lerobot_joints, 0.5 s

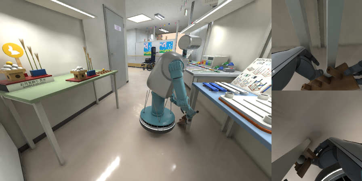R joints 46 6 -82 53 -130 36 -64, 356 61 250, -29 82 -49, 22 -44 -87, 7, tips 15 37 124, 22 59 124, 3 59 125. L joints -7 14 -33 80 90 38 -18, 322 160 283, 41 -39 -83, -71 -70 -2, 8, tips 16 -30 124, 16 -64 125, 6 -43 69. Torso joints 19. Base. Camera 286 -1111 1036, -45 82 -37, 88 47 -1
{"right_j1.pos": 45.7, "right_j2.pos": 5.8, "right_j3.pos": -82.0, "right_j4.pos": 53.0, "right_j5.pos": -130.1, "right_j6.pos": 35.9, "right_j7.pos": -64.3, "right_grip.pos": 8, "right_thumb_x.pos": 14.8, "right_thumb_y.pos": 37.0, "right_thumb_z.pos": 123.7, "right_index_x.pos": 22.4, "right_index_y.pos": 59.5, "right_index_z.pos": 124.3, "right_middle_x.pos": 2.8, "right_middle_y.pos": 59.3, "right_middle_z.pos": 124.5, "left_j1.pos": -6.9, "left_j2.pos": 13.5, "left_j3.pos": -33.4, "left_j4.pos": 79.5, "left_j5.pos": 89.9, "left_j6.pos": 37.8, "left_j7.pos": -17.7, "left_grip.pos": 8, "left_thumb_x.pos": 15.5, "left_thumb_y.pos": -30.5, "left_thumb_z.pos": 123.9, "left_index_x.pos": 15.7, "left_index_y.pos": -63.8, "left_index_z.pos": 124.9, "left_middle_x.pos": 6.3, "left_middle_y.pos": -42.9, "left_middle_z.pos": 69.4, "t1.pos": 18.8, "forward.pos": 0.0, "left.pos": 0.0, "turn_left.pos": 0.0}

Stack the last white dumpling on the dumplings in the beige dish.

{"right_j1.pos": 45.6, "right_j2.pos": 6.0, "right_j3.pos": -82.0, "right_j4.pos": 53.1, "right_j5.pos": -129.6, "right_j6.pos": 35.6, "right_j7.pos": -64.9, "right_grip.pos": 0, "right_thumb_x.pos": 15.3, "right_thumb_y.pos": 65.4, "right_thumb_z.pos": 109.7, "right_index_x.pos": 20.8, "right_index_y.pos": 44.2, "right_index_z.pos": 117.9, "right_middle_x.pos": 4.8, "right_middle_y.pos": 46.3, "right_middle_z.pos": 118.5, "left_j1.pos": -6.4, "left_j2.pos": 12.7, "left_j3.pos": -33.7, "left_j4.pos": 78.8, "left_j5.pos": 89.5, "left_j6.pos": 38.1, "left_j7.pos": -17.7, "left_grip.pos": 27, "left_thumb_x.pos": 15.1, "left_thumb_y.pos": -18.0, "left_thumb_z.pos": 124.4, "left_index_x.pos": 15.1, "left_index_y.pos": -75.1, "left_index_z.pos": 125.6, "left_middle_x.pos": 6.5, "left_middle_y.pos": -43.2, "left_middle_z.pos": 73.9, "t1.pos": 18.8, "forward.pos": 0.0, "left.pos": 0.0, "turn_left.pos": 0.0}
